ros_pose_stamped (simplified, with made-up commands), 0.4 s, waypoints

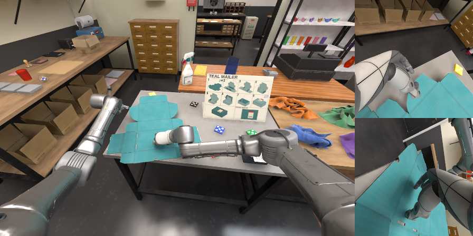R 630 114 15, 54 9 -84, -11 99 3, 49, tips 11 4 133, 15 91 135, 7 47 74, -11 44 65. L 843 387 86, 52 -60 -61, -35 -80 49, 16, tips 16 -28 122, 18 -73 123, 7 -47 80, -11 -44 71. Base. Head 3 42. Camera 136 5 664, 74 4 -68, 5 -100 0
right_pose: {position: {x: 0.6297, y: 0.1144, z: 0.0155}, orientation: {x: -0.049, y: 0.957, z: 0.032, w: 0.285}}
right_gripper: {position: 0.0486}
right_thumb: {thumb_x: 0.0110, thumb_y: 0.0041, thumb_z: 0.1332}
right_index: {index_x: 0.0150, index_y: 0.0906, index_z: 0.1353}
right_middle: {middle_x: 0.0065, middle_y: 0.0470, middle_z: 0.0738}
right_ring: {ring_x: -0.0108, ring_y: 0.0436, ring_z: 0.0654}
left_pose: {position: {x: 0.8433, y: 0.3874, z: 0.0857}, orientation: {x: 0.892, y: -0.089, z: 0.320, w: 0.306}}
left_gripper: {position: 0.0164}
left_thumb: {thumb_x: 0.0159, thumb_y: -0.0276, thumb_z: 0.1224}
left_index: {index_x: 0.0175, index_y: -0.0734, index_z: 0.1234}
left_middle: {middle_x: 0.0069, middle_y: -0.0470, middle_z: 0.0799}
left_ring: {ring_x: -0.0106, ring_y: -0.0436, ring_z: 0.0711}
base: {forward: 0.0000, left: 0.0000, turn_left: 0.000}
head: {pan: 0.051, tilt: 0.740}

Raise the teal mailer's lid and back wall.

right_pose: {position: {x: 0.6294, y: 0.1131, z: 0.0011}, orientation: {x: -0.041, y: 0.960, z: 0.042, w: 0.275}}
right_gripper: {position: 0.0479}
right_thumb: {thumb_x: 0.0110, thumb_y: 0.0060, thumb_z: 0.1346}
right_index: {index_x: 0.0160, index_y: 0.0958, index_z: 0.1359}
right_middle: {middle_x: 0.0066, middle_y: 0.0471, middle_z: 0.0760}
right_ring: {ring_x: -0.0108, ring_y: 0.0440, ring_z: 0.0675}
left_pose: {position: {x: 0.8491, y: 0.3851, z: 0.0655}, orientation: {x: 0.892, y: -0.089, z: 0.319, w: 0.306}}
left_gripper: {position: 0.0168}
left_thumb: {thumb_x: 0.0160, thumb_y: -0.0274, thumb_z: 0.1228}
left_index: {index_x: 0.0175, index_y: -0.0736, index_z: 0.1235}
left_middle: {middle_x: 0.0068, middle_y: -0.0473, middle_z: 0.0789}
left_ring: {ring_x: -0.0106, ring_y: -0.0436, ring_z: 0.0709}
base: {forward: 0.0002, left: -0.0003, turn_left: 0.000}
